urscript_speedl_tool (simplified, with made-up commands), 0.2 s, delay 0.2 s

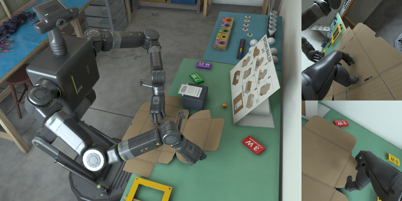R 85 972 621, -10 96 26, 92 19 -35, 32, tips 16 17 107, 15 83 108, 6 44 75, -10 40 66, -21 39 60. L -45 1006 869, 19 98 -9, 31 3 95, 44, tips 15 -17 124, 24 -75 126, 6 -76 125, -10 -40 66, -21 -39 60. Base. Camera 1825, -6 70 71, 100 9 0

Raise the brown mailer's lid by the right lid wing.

right: speedl(in_tool([0.028, -0.157, -0.125, -0.32, 0.01, -0.07]), a=5)
right: rq_move(184)
right: set_thumb([0.000, 0.000, 0.000])
right: set_index([0.005, -0.014, -0.001])
right: set_middle([0.000, 0.000, 0.000])
right: set_ring([0.000, 0.000, 0.000])
right: set_little([0.000, 0.000, 0.000])
left: speedl(in_tool([0.002, -0.001, -0.003, 0.00, 0.00, 0.00]), a=5)
left: rq_move(128)
left: set_thumb([0.000, 0.000, 0.000])
left: set_index([-0.002, -0.005, -0.002])
left: set_middle([0.000, 0.000, 0.000])
left: set_ring([0.000, 0.000, 0.000])
left: set_little([0.000, 0.000, 0.000])
set_base([0.000, 0.000, 0.00])
